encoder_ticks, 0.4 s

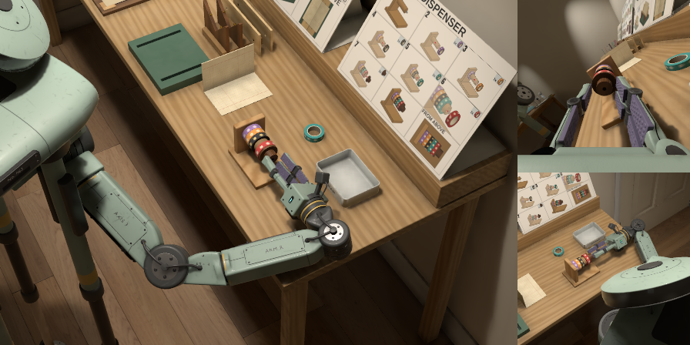R joints 103 63 -65 69 -31 109 -44, 522 -369 77, 40 92 0, 76 -33 -56, 40. Torso joints 540. Base. Camera -532 -1113 1571, 52 39 -76, 59 -80 -1
3219,2767,1306,2830,1701,3293,1544,40,540,0,0,2048

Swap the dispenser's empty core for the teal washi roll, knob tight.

3228,2752,1301,2870,1694,3268,1554,40,540,0,0,2048
